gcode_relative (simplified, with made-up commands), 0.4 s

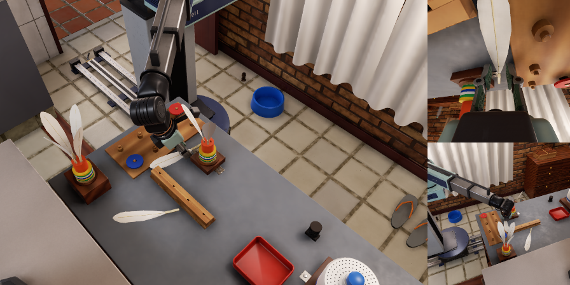R 533 -466 21, 9 37 -93, -97 25 1, 28. Base. Camera 1089 -887 915, -45 44 -78, 70 72 1

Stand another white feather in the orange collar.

G91 G1 X-0.6 Y-4.7 Z-0.8 A0.0 B0.0 C0.0 S21.7
